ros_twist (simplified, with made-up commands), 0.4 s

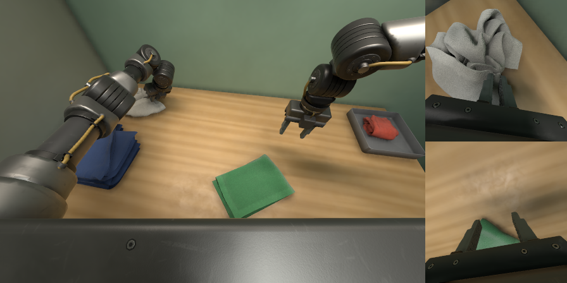R 441 -282 982, 0 0 -100, -26 -97 0, 60. L 726 296 882, 23 51 -83, 63 -72 -27, 13. Base. Head 0 57. Camera 120 0 1423, 54 0 -84, 0 -100 0

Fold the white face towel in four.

right_twist: {linear: {x: 0.000, y: 0.000, z: 0.000}, angular: {x: 0.00, y: 0.00, z: 0.00}}
right_gripper: {position: 0.060}
left_twist: {linear: {x: -0.002, y: 0.002, z: 0.000}, angular: {x: 0.00, y: 0.00, z: 0.00}}
left_gripper: {position: 0.008}
cmd_vel: {linear: {x: 0.000, y: 0.000}, angular: {z: 0.000}}
head: {pan: 0.00, tilt: 0.00}
